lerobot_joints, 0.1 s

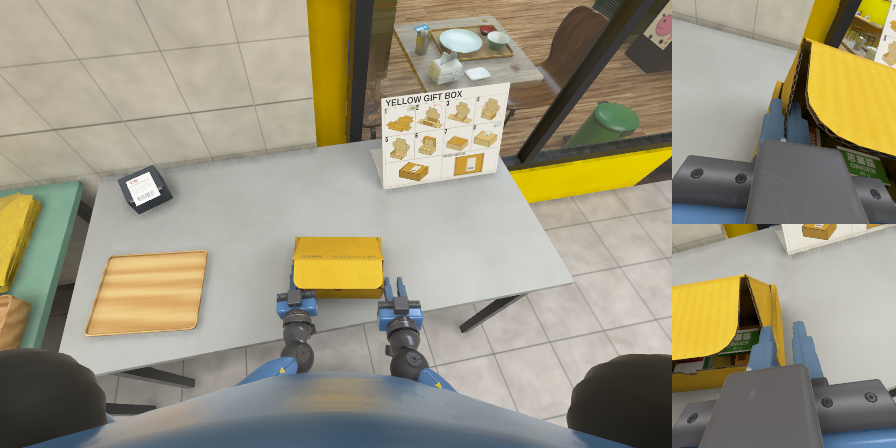R joints -37 -35 110 -72 -35 82, 382 -142 914, 92 1 -38, 2 -100 3, 20. L joints -45 -20 86 -101 -50 121, 427 104 889, 99 8 -13, 9 -99 9, 6. Torso joints 773. Base. Camera 97 0 1683, 51 0 -86, 1 -100 0
{"right_j1.pos": -37.0, "right_j2.pos": -34.8, "right_j3.pos": 109.8, "right_j4.pos": -72.0, "right_j5.pos": -35.4, "right_j6.pos": 82.3, "right_grip.pos": 21, "left_j1.pos": -45.2, "left_j2.pos": -20.5, "left_j3.pos": 85.6, "left_j4.pos": -101.5, "left_j5.pos": -50.5, "left_j6.pos": 121.5, "left_grip.pos": 7, "t1.pos": 773.0, "forward.pos": 0.0, "left.pos": 0.0, "turn_left.pos": 0.0}

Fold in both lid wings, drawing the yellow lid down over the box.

{"right_j1.pos": -27.9, "right_j2.pos": -36.3, "right_j3.pos": 116.8, "right_j4.pos": -48.0, "right_j5.pos": -31.5, "right_j6.pos": 51.9, "right_grip.pos": 21, "left_j1.pos": -45.3, "left_j2.pos": -20.4, "left_j3.pos": 85.6, "left_j4.pos": -101.5, "left_j5.pos": -50.5, "left_j6.pos": 121.5, "left_grip.pos": 0, "t1.pos": 773.0, "forward.pos": 0.0, "left.pos": 0.2, "turn_left.pos": 0.0}
